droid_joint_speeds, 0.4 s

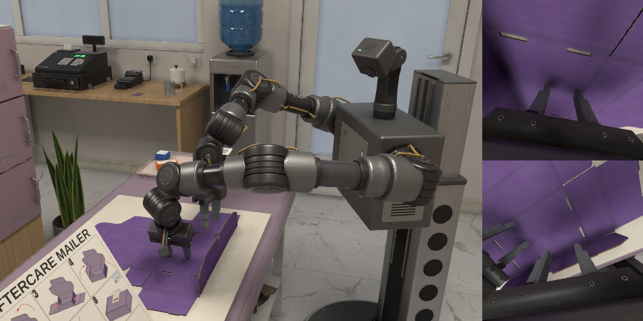R joints 113 -12 -115 69 -70 32 28, 549 42 88, 0 0 -100, -60 -80 0, 46. L joints 102 9 -126 56 -50 50 37, 643 105 23, -16 -40 -90, 92 -38 0, 44. Torso joints 493. Base. Camera 629 1265 736, -13 -93 -36, -99 13 1

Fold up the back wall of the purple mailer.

[-0.02, 0.02, 0.02, -0.08, -0.06, -0.01, 0.64, 0.52, 0.13, -0.01, 0.02, -0.10, -0.24, -0.08, 0.32, 0.31, 0.002, 0.000, 0.000, 0.000]
